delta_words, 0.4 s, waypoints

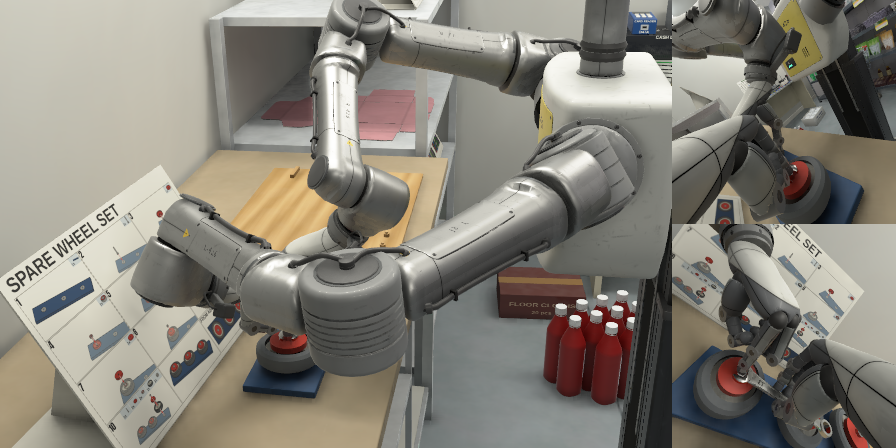R -72 635 1104, -4 100 6, -93 -6 37, 9, tips 16 37 133, 25 62 135, 6 62 135, -11 47 60. L -100 632 1036, 29 94 19, -62 33 -71, 0, tips 23 -48 87, 18 -53 135, 7 -47 80, -11 -44 71. Base. Camera 708, -1 41 91, 100 4 0

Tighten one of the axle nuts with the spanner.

R right 3 near 4 cw 4 close 9t496514496i499493497m500495498r500499500 L right 1 down 6 tipaway 0t500500500i500503499m500500500r500500500 B500500500
